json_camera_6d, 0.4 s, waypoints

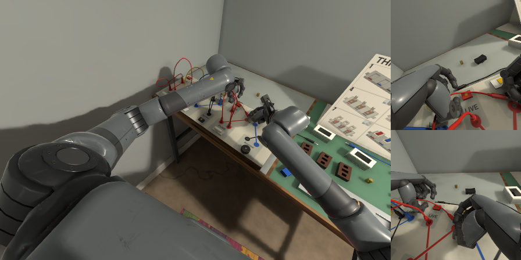R 231 -55 640, -54 16 82, 69 -46 55, 0, tips 15 41 106, 24 51 108, 6 44 68, -13 41 61. L 190 -145 703, 18 71 68, -60 63 -50, 10, tips 17 -28 108, 26 -65 109, 6 -44 75, -13 -40 67. Base. Head 28 52. Camera 1333, 0 -62 -79
{"right": {"position": [0.231, -0.055, 0.640], "rotation": [-0.471, -0.871, -0.138, 0.694, -0.463, 0.551], "gripper": 0.000, "thumb": [0.015, 0.041, 0.106], "index": [0.024, 0.051, 0.108], "middle": [0.006, 0.044, 0.068], "ring": [-0.013, 0.041, 0.061]}, "left": {"position": [0.190, -0.145, 0.703], "rotation": [0.782, 0.317, -0.536, -0.596, 0.632, -0.496], "gripper": 0.010, "thumb": [0.017, -0.028, 0.108], "index": [0.026, -0.065, 0.109], "middle": [0.006, -0.044, 0.075], "ring": [-0.013, -0.040, 0.067]}, "base": [0.000, 0.000, 0.000], "head": [0.490, 0.908]}

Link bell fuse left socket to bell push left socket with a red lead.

{"right": {"position": [0.231, -0.055, 0.640], "rotation": [-0.471, -0.871, -0.138, 0.694, -0.463, 0.551], "gripper": 0.000, "thumb": [0.016, 0.042, 0.106], "index": [0.024, 0.051, 0.108], "middle": [0.006, 0.044, 0.068], "ring": [-0.014, 0.041, 0.061]}, "left": {"position": [0.191, -0.145, 0.703], "rotation": [0.782, 0.317, -0.536, -0.596, 0.632, -0.496], "gripper": 0.006, "thumb": [0.017, -0.031, 0.108], "index": [0.026, -0.061, 0.109], "middle": [0.006, -0.044, 0.075], "ring": [-0.013, -0.040, 0.067]}, "base": [0.000, 0.000, 0.000], "head": [0.489, 0.908]}
